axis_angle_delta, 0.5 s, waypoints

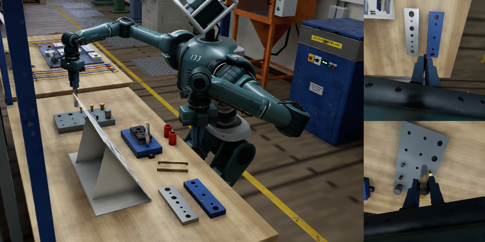R 510 -373 190, 1 -1 -100, 49 -87 1, 20. L 287 400 239, -1 -1 -100, -99 16 1, 5. Base. Camera 800 1300 809, -41 -80 -43, -90 44 4

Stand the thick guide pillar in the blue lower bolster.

right position: -11.9 14.6 -0.6; rotation: 0.10 0.57 0.82 1.2; gripper: 0.0
left position: 0.0 0.0 0.1; rotation: 0.08 -0.99 0.09 0.1; gripper: 0.0
